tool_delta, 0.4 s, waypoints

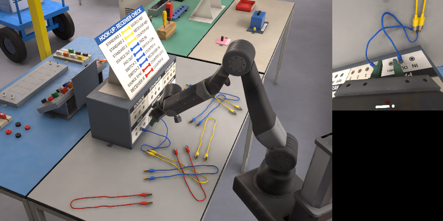R -51 1038 1303, -36 89 30, -64 0 -77, 30. Camera 1136, 0 60 80, 100 0 0

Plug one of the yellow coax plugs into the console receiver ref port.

R525429486527500551500
